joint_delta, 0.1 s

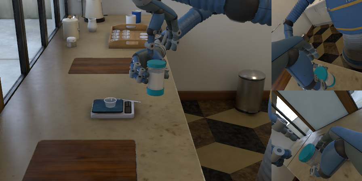R joints 75 49 81 90 3 -26 -31, 693 -64 161, -29 92 -27, 95 30 0, 63, tips 24 27 198, 42 115 200, 11 117 200, -19 69 90. L joints 100 8 88 54 -46 -92 -85, 669 -44 288, 3 0 -100, 69 72 2, 105, tips 27 -10 198, 42 -140 200, 11 -140 200, -19 -65 106. Torso joints 340. Camera 804 1406 717, -2 -92 -39, -100 2 0

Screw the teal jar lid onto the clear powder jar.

R496515503458507466497485t503538492i498483497m500483495r500500500 L521511502512510512544501t500500500i500500500m500500500r500500501
